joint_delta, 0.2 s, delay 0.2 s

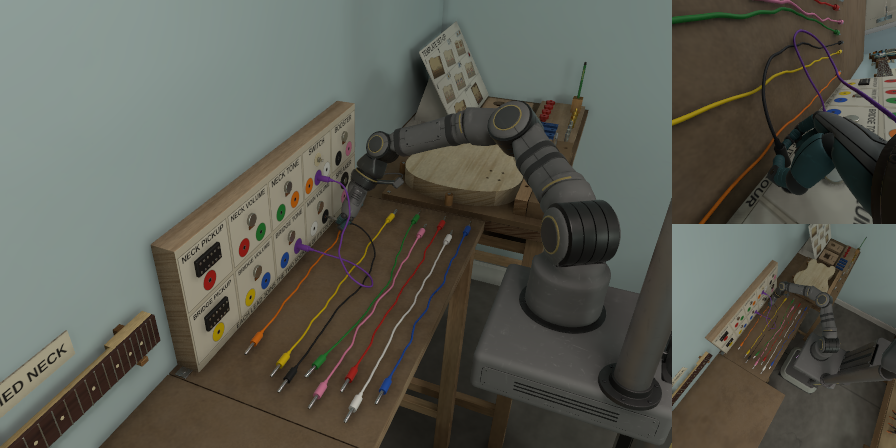R joints 58 67 52 71 -16 48 -129, 585 -175 33, 51 -21 -84, -3 97 -26, 3, tips 15 27 90, 15 47 92, 5 37 53. Torso joints 588. Base. Camera 65 917 797, 37 -76 -53, -90 -43 -2

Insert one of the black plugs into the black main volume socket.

R483510497473499509502498t502517491i504483488m500500500 B500500500
